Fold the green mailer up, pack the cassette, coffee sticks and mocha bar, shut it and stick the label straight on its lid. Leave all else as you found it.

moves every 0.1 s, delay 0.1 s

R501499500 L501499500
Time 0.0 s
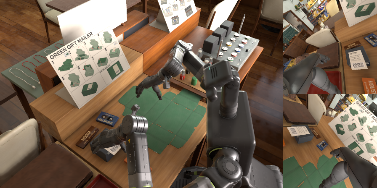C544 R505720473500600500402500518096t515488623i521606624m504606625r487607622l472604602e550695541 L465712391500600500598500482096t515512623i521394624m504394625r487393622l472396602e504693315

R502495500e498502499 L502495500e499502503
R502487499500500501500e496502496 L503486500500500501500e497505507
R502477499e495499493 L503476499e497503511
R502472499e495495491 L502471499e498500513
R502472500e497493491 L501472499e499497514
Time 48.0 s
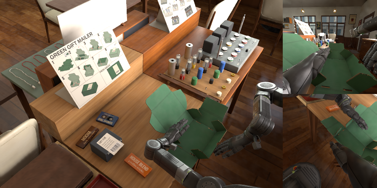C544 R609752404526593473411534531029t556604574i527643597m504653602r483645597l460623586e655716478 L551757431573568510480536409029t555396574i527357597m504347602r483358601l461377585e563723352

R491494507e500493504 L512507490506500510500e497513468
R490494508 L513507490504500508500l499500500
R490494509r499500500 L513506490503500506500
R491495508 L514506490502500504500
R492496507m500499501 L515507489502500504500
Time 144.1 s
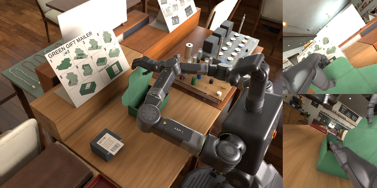C544 R525766512485589457437458435029t556604575i526643596m504653602r483645598l461623585e620733540 L493708512452583530569556455042t515482624i521425625m504424625r487424622l472422609e502694413

L504511498516500523500
Rl500499501 L504509497517500525500e500517501
Rl500499501 L505509496517500526500e501516503
Rl500499502 L506510496517500526500e503517506
Rl500499501 L506512496517500525500l500503500
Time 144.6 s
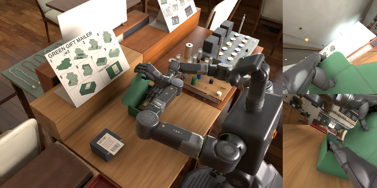C544 R524766512485589457437458435029t555604575i526643596m504653602r483645598l460623585e620733540 L494712511427549547541587473042t515482624i521425625m504424625r487424622l472419609e501702413

L505513496517500525500t500501500e506529508
Rt499500500l499500500 L504515496516499523500l501505501e507538507
Rl500500499 L503517497514499520500t500501501e507539505
Rl500499501 L503518497510504513500l501505501e503531498
Rl501496504 L505516496505512507500l500505501e496515487
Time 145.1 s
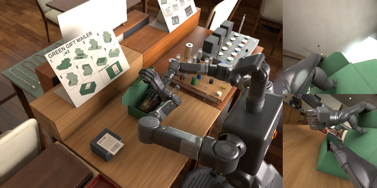C544 R524766512485589457437458435029t554604575i526643596m504653602r483645598l459624584e620733540 L497715509416505554504600497043t515482624i521424625m504424625r487424622l472420609e503715415

Rl500499500 L506513493502521501500e489501475
Rt500501500 L508511490499527499500t500499499l500504500e484492467
Rl499502497 L507510487497529497500e483488463
Rt501500499l499501496 L506510487495527495500e485486464
Rt501500500l499501496 L504512489493522494500l499501500e489486469
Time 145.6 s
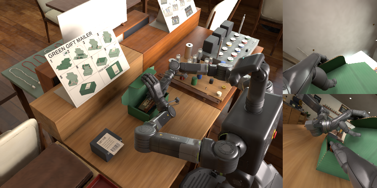C544 R524766512485589457437458435029t555604574i526643596m504653602r483645598l461621588e620733540 L502721507438500579499600499044t515482624i521423625m504423625r487424622l473424609e499716404

L501516493490514493500l499500500e492488477
Rl499502497 L498518496488507493500i500503500m501504500
Rl500501500 L495518500487502493500r501504500
Rl500500501 L496511501489500494500i500501500m501507499r501507499l499501500
L500497499493499496500m500507499r501509499l499500500
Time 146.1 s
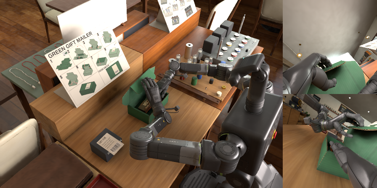C544 R525767512486589456436458436029t556604574i526643596m504653602r483645598l460624582e620733540 L504728504457517589507598484044t515482624i521425625m504421626r487418622l473423609e495711394

Rl500498502 L504481496496498497500i500499500l500498500e498484495
Rl500498502 L507472495496496497500m499504499r500506499e498478496
R503503498498500498500 L513471492493493496500e499475499
R504491497496499500500l500499502 L523476486490491494500e501478503
R511483498495501500500 L534482479487490492500m499500500r500498501e503480509
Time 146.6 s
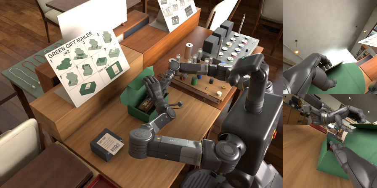C544 R525766512486589456436458436029t556604574i526643596m504653602r483645598l460623584e620733540 L507721502455529584514596475041t515482624i521424625m504427625r488427621l473422609e494703392

R522477501494504500500l499501499 L542487474485489491500m500499500r500496501e505482517
R535479507495508498500l500500501 L527491467487489490500e502486506
R544483512496510497500l500501500 L492495459493491488500m501498500e496493472
R542486517498517496500 L459498452499492486500e491499436
R532486521502526496500 L444499448502493485500e495502419
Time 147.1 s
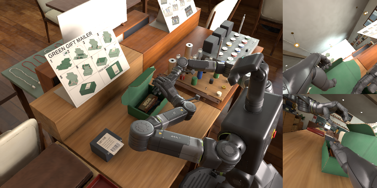C544 R536758515483586451431454444029t556604574i526643596m504653602r483645598l460623585e635730544 L518717489449552569534586461041t515482624i521424625m504426625r488424622l473422609e495696392

R521485523506533496500 L447499451502493486500e501502421
R514487522508535496500 L453500458502494487500e507502431
R509487520508534496500e534465500 L457501465502495489500e511502441
R505489517507531497500 L459504477501497491500
R503489515506528498500 L461507488501499493500
